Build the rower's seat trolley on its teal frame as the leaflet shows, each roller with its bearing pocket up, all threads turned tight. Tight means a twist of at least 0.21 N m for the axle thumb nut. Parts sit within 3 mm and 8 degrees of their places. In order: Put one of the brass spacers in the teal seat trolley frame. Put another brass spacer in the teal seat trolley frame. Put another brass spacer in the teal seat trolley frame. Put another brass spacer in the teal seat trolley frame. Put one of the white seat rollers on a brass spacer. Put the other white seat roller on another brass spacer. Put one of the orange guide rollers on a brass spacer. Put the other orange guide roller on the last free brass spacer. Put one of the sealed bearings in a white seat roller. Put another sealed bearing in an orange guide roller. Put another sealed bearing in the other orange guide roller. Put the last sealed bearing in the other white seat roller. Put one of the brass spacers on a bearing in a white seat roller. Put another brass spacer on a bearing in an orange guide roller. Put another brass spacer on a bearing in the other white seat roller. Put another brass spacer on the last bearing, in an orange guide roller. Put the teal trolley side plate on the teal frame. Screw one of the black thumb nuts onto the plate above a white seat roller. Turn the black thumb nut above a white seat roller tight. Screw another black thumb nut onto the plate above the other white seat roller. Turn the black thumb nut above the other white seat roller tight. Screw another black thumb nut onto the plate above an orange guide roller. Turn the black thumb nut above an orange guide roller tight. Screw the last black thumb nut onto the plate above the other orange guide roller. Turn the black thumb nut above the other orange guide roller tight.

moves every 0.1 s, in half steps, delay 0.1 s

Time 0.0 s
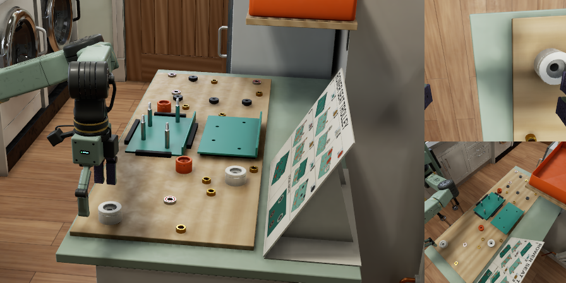C525 R444675550500600500517500599120e428632637

hold
B503502502
B509508505
B518516511
B526524516
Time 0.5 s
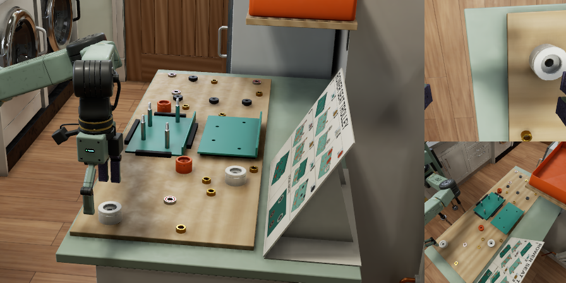C525 R449675555500600500515500599120e433632642

B533530520
B538535523
B542538526
B543539527
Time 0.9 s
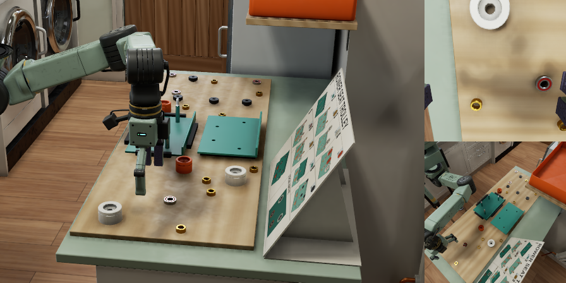C525 R474675578500600500508500600120e452632664

B542539526
B539536524
B535532522
B528526517
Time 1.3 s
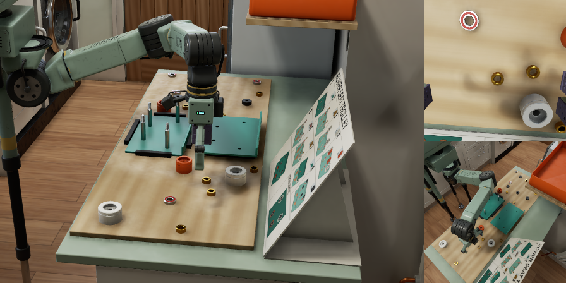C525 R499675606500600500501500600120e470632689

B521519513
B512511508
hold
hold
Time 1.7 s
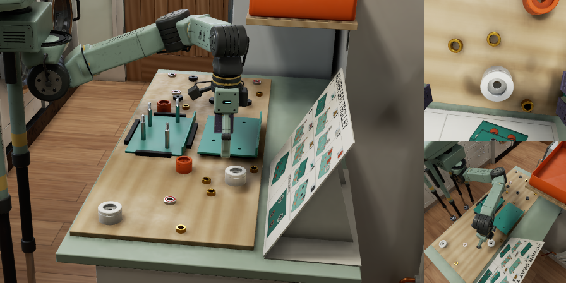C525 R508675616500600500498500600120e476632699

hold
hold
hold
hold
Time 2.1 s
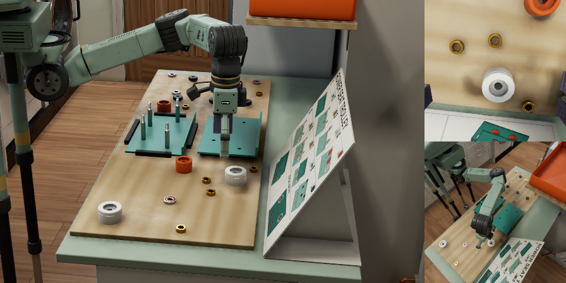C525 R507675616500600500498500600120e476632698

hold
R491510482500490500460
R484522462500478500460
R475532444500468500460
R474540439500464500460
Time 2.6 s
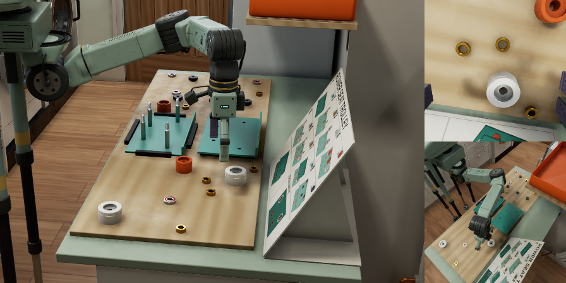C525 R505678610500600500487500599114e477633693

R479546450500472500460
R487548468500482500460
R495530488498492499460
R497516496498496499460
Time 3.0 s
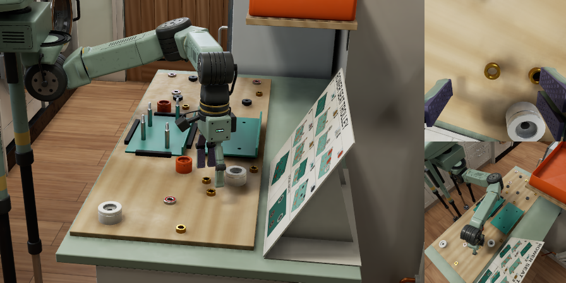C525 R501688601500600501469499595079e478636688

R500504500500500500463
hold
hold
hold
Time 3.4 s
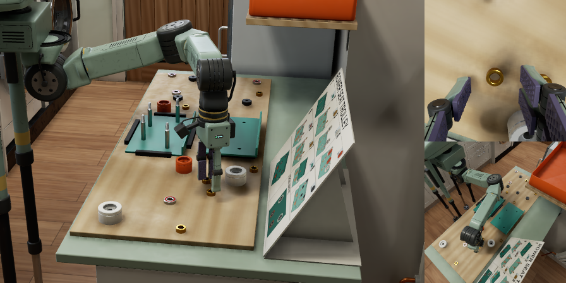C525 R501689601500600500468500595042e478637688

R500510500
R498522499498498499500
R500526500
R500520500500500500473
